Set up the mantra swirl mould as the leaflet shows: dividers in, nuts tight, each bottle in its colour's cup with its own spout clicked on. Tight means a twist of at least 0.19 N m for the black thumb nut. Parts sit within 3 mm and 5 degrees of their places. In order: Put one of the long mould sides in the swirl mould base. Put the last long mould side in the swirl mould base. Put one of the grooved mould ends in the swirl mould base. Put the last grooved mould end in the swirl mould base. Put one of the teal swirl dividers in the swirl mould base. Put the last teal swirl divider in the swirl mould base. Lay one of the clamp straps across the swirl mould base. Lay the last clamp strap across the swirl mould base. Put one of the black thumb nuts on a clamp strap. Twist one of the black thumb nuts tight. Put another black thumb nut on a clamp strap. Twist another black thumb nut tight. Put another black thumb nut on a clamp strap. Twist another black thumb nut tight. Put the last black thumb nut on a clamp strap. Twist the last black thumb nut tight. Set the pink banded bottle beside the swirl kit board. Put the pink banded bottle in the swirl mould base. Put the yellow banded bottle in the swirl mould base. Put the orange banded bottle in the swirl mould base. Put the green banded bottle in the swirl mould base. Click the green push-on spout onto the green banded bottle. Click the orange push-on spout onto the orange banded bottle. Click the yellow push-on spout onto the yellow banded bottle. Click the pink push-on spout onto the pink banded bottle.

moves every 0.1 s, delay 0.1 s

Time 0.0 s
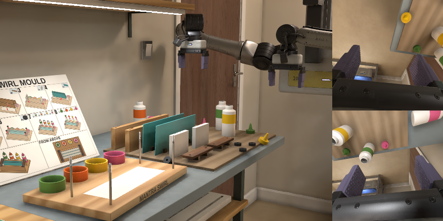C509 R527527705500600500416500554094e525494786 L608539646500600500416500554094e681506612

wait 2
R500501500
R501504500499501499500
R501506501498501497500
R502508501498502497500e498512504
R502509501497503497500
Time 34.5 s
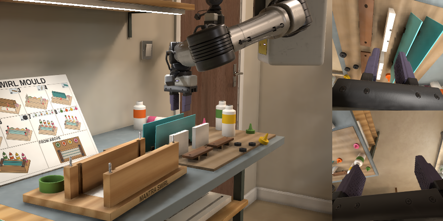C509 R555497774500600500556500583094e633426775 L512555604500600500415500552031e527502523

L502511503
L500505500
hold
L500500500
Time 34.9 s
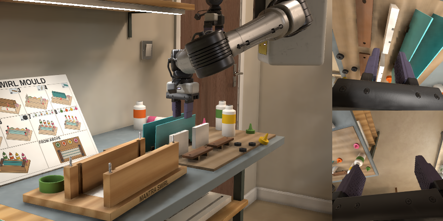C509 R555497774500600500556500583094e633426775 L513560606500600500415500552031e527506526

hold
L499501499
L496511495
L494523490500501500500
L495531489e508507495
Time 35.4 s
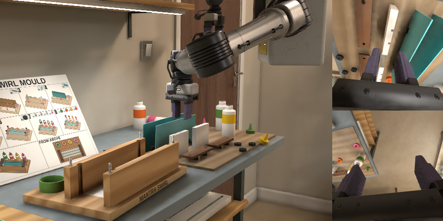C509 R555497774500600500556500583094e633426775 L512562605500600501415500552031e527506525

L496533491
L497529496
L499523499
L500512500
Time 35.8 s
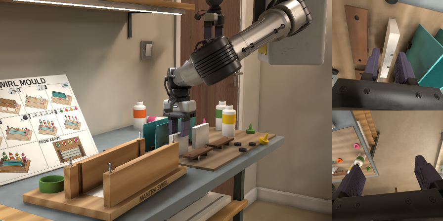C509 R555497774500600500556500583094e633426775 L510576601500600500415500553031e530511524

hold
hold
L500500500500500500477
hold
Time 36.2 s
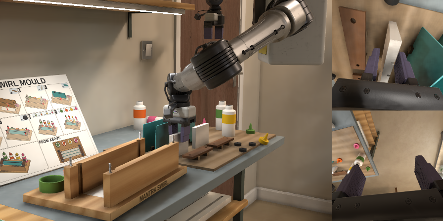C509 R555497774500600500556500583094e633426775 L510579601500600500415500553031e531512525

hold
hold
hold
L500501500
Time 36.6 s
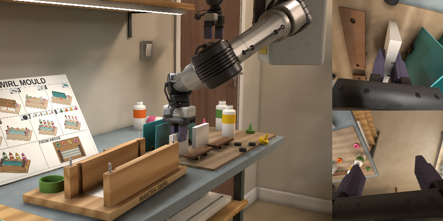C509 R555497774500600500556500583094e633426775 L510579601500600500415500553014e531512525

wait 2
L500495500
L500487500
L500471500
L499456499e496478493
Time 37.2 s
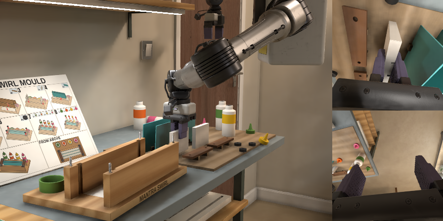C509 R555497774500600500556500583094e633426775 L510575601500600500415500553014e530511524

L495450490500502500500e500471487
L490452479500505500500
L485464467500512500500
L480478458500519500500
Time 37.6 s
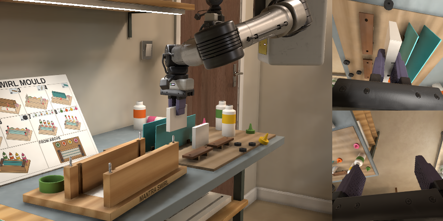C509 R555497774500600500556500583094e633426775 L507554595499600501419499558014e531500519

L475487449500523500500
L472490443500524500500
L472490440500523500500
L472491441500523500500
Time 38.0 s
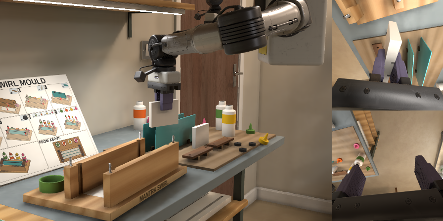C509 R555497774500600500556500583094e633426775 L496548572500600501443499582014e543492508

L472491441499524500500e517486489
L472491441499524500500
L472491441500523501500
L472491441500524501500
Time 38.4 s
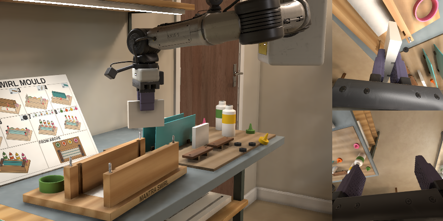C509 R555497774500600500556500583094e633426775 L484544546501600501475499597014e552486502

L472491440499524500500
L472491441499523500500
L471491442499524501500
L472492442499524501500
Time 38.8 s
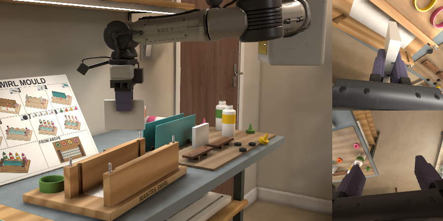C509 R555497774500600500556500583094e633426775 L472540520501600501510498599014e552485502

L474494446499524500500
L477500453499522500500e474500515
L482513465499515501500e478503514
L488525478499507501500
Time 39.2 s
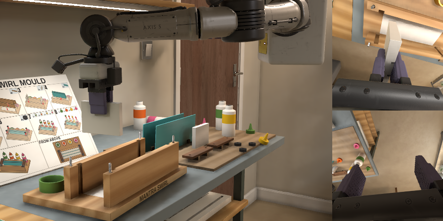C509 R555497774500600500556500583094e633426775 L461539497501600501542498591014e543486507

L494533490
L497532498
L499524501
L500513501
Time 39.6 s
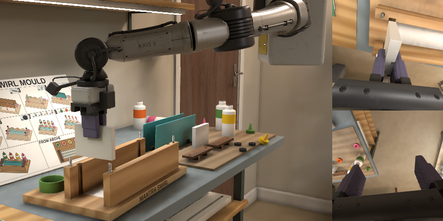C509 R555497774500600500556500583094e633426775 L459552493500600501545499589014e537491511

L500505501
hold
hold
hold
L500503500
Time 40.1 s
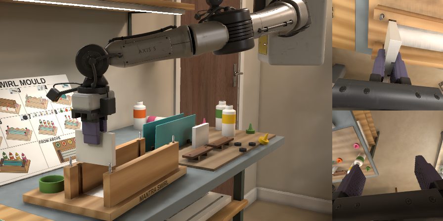C509 R555497774500600500556500583094e633426775 L459555493500600500545499589014e537492512

L500507500
L500508500
L500507500
hold
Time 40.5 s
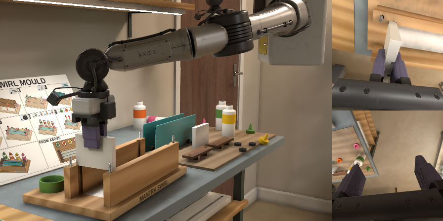C509 R555497774500600500556500583094e633426775 L459557493500600501546499589014e537493512

hold
hold
L500509499
L500519500
L500525500
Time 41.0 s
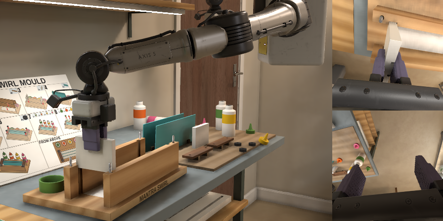C509 R555497774500600500556500583094e633426775 L459558493500600501546499589014e536495513

L500527500
L500525500
L500521500500500500514
L500514499
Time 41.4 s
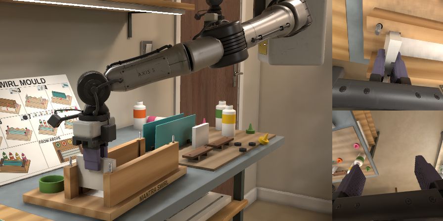C509 R555497774500600500556500583094e633426775 L459571493500600501545499589014e534500517

L499508500
hold
L500501500
hold
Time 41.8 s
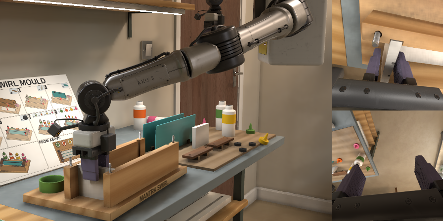C509 R555497774500600500556500583094e633426775 L459575493500600501546499589028e532503519

hold
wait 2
L500495500
L500489500
L500481499e505486492
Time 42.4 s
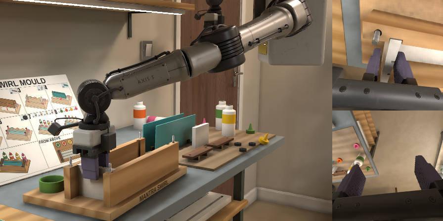C509 R555497774500600500556500583094e633426775 L459574493500600501546499589028e532503518

L501475502
L507471515
L516473530
L522483541
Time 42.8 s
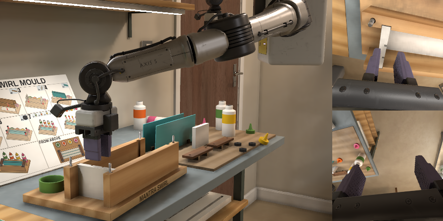C509 R555497774500600500556500583094e633426775 L461563497500600500546500589028e537496512

L526494550
L529500555
L529502556
L526505551e509498495
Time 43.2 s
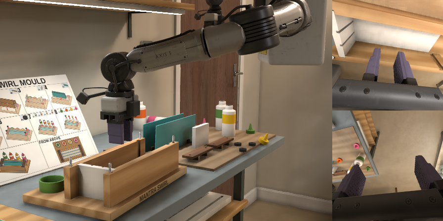C509 R555497774500600500556500583094e633426775 L473560519500600500545500589028e549492504

L523509544e503498498
L514514526e499504501
L505516510e498507502
L500511502e497504502
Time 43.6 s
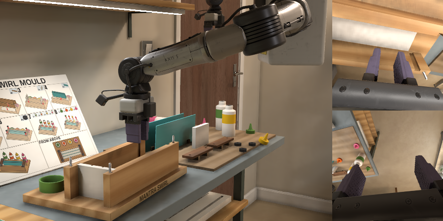C509 R555497774500600500556500583094e633426775 L481564534500600500545500589028e552491503

hold
hold
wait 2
R500496500e500496500 L500496500e500496500
R500489500e500489500 L501489500e500489500
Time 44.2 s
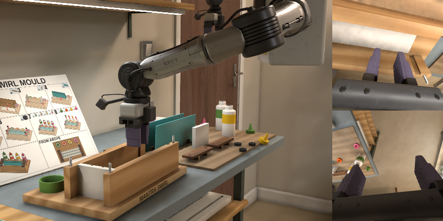C509 R555497774500600500556500583094e633426775 L481566534500600501546499589028e551492503

R500482500e500482500 L500482500e500482500
R500477500e500479500 L500477500e500479500
R500473500e501477499 L500473500e500477500
R500474500e501477499 L500475500e500477500
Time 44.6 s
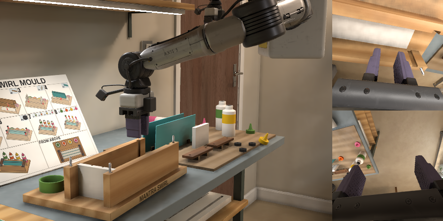C509 R555490774500600500556500583094e634419774 L481558534500600501546499589028e552485503

R500478500e500478500 L500478500e499478500
R500480500e499479500 L500480500e499479500
R500481500e499480500 L500480500e499480500
R500480500e500480500 L500480500e499481500
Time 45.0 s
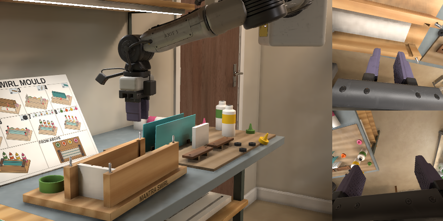C509 R555479774500600500556500583094e634409774 L481548534500600501546499589028e552475503

R500479500e500480500 L500480500e499480500
R500480500e500480500 L500481500e499480500
R500483500e499481501 L500482500e499481501
R500488500e498482502 L500488500e498483501
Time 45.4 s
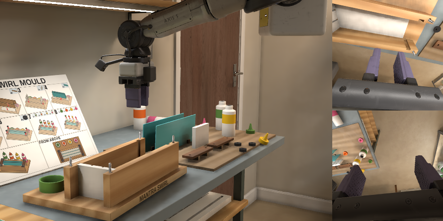C509 R555471774500600500556500583094e634401774 L481540534500600501546499589028e552467503

L500495500
hold
hold
hold
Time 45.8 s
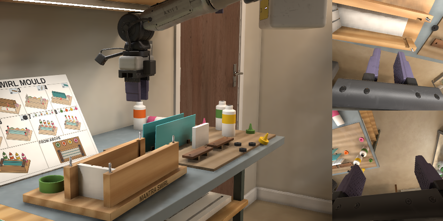C509 R555467774500600500556500583094e633396775 L481536534500600501546499589028e551462503

hold
hold
B504508502
B511521504
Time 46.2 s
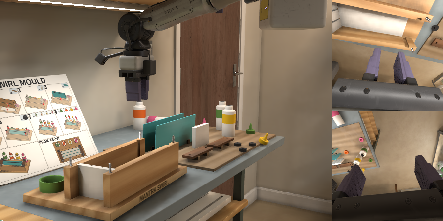C509 R555467774500600500556500583094e633396775 L481536534500600501546499589028e551462503

L499498497499500500500 B519534507
B523543509
B524546509
B523542508
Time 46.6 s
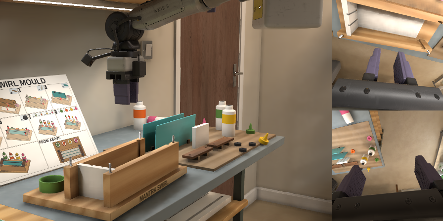C509 R543467757500600500554500584094e623396763 L474536516500600500544500590028e546462490

B518533507
B511520505
L501501502
hold
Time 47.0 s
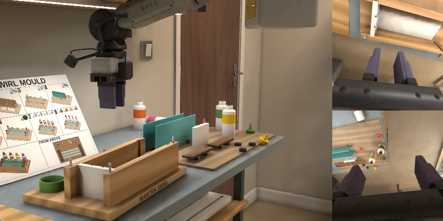C509 R533467744500600500552500585094e611396748 L468536501500600500542500591028e540462474

hold
hold
hold
hold
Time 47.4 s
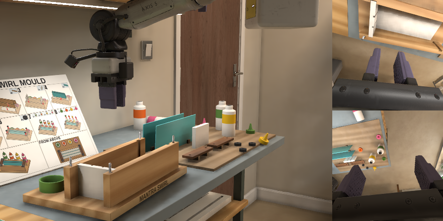C509 R533467745500600500552500585094e611396749 L469536503501600500542500591028e540462474

L503493506
L507486514500501500504
L511489525500509500500
L516496536500517500500
L522503547500521500500
